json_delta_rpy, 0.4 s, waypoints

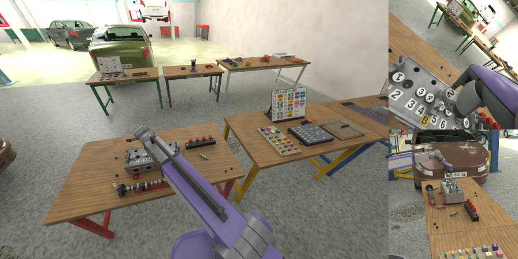R 694 306 241, 0 0 -100, 100 -1 0, 7, tips 15 27 122, 15 66 123, 7 33 70, -8 29 64, -17 31 56. Base. Camera 38 152 905, 72 -18 -66, -25 -97 0

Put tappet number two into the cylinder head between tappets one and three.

{"arm": {"position": {"x": 9.1, "y": 93.0, "z": -44.2}, "rotation": {"roll": 0.4, "pitch": 0.0, "yaw": 0.1}, "grip": 0.00, "thumb": {"thumb_x": 3.9, "thumb_y": 30.9, "thumb_z": -12.9}, "index": {"index_x": 5.9, "index_y": -30.9, "index_z": -11.0}, "middle": {"middle_x": 0.0, "middle_y": 0.0, "middle_z": -0.1}, "ring": {"ring_x": -0.2, "ring_y": 0.1, "ring_z": -0.5}, "little": {"little_x": 0.5, "little_y": 0.0, "little_z": 0.7}}, "base": {"forward": 0.1, "left": 0.1, "turn_left": 0.0}}
